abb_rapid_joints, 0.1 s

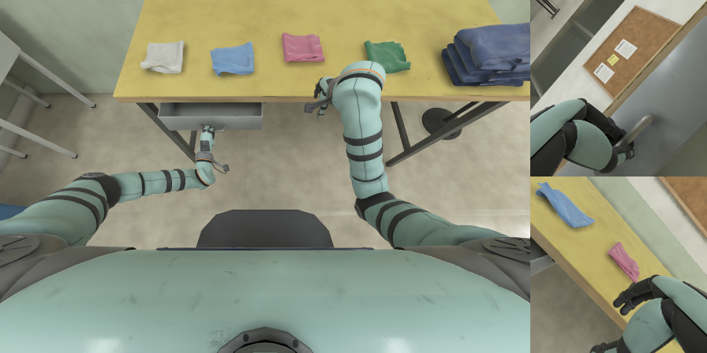R joints 29 12 -13 124 45 -126 68, 490 -156 901, 9 0 -100, 100 -1 9, 50, tips 13 8 105, 18 71 105, 3 71 106. L joints 38 39 -85 75 -43 -90 165, 529 210 711, 86 -1 -50, -50 0 -86, 0, tips 14 -34 103, 18 -42 105, 6 -39 103. Torso joints 228. Base. Head 0 63. Camera 128 1 1323, 32 0 -95, 0 -100 0
T_ROB_R: MoveAbsJ [29.2,11.9,-12.5,123.8,45.3,-126.1,67.8], vmax, fine, tool0;
T_ROB_R: g_MoveTo 50.3;
T_ROB_R: Set_thumb [13.0,7.8,104.7];
T_ROB_R: Set_index [18.1,70.8,105.2];
T_ROB_R: Set_middle [3.4,70.6,105.6];
T_ROB_L: MoveAbsJ [38.2,38.8,-84.9,75.4,-42.8,-89.6,164.7], vmax, fine, tool0;
T_ROB_L: g_MoveTo 0.0;
T_ROB_L: Set_thumb [13.7,-34.1,103.3];
T_ROB_L: Set_index [18.1,-41.8,105.2];
T_ROB_L: Set_middle [5.7,-38.7,103.5];
Set_torso [227.9];
Set_base [0.0,0.0,0.0];
Set_head [-0.1,63.0];

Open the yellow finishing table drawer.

T_ROB_R: MoveAbsJ [29.1,11.9,-12.5,124.0,45.3,-126.1,67.9], vmax, fine, tool0;
T_ROB_R: g_MoveTo 50.5;
T_ROB_R: Set_thumb [13.1,7.6,104.7];
T_ROB_R: Set_index [18.1,70.5,105.5];
T_ROB_R: Set_middle [3.5,70.7,105.5];
T_ROB_L: MoveAbsJ [37.4,39.5,-84.8,77.1,-43.0,-90.5,164.1], vmax, fine, tool0;
T_ROB_L: Set_thumb [17.1,-63.4,87.1];
T_ROB_L: Set_index [14.7,-19.0,92.3];
T_ROB_L: Set_middle [4.4,-32.5,98.8];
Set_base [-0.1,0.0,0.0];
Set_head [-0.1,62.9];
